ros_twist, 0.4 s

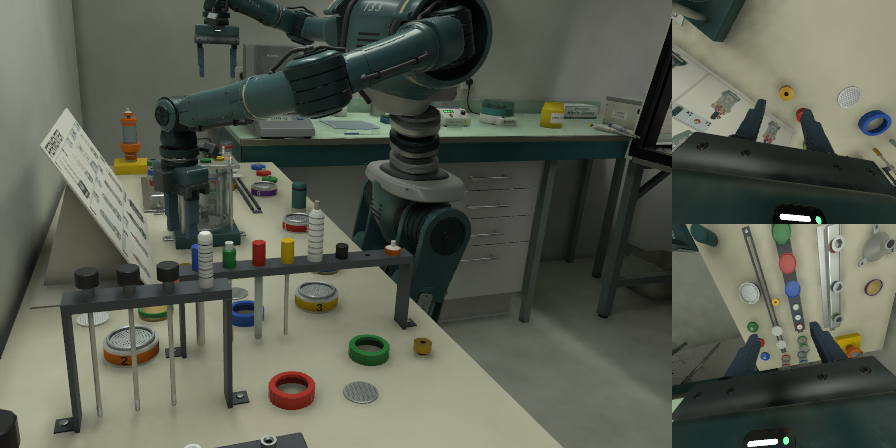R 362 -418 330, 0 0 -100, 100 -1 0, 69. L 502 136 92, 0 1 -100, -49 87 1, 50. Base. Camera 567 1168 449, -32 -89 -32, -95 32 5

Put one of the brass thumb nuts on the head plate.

right_twist: {linear: {x: 0.000, y: 0.000, z: 0.000}, angular: {x: 0.00, y: 0.00, z: 0.00}}
right_gripper: {position: 0.069}
left_twist: {linear: {x: -0.001, y: -0.001, z: -0.063}, angular: {x: 0.00, y: 0.00, z: 0.00}}
left_gripper: {position: 0.050}
cmd_vel: {linear: {x: 0.000, y: 0.000}, angular: {z: 0.000}}
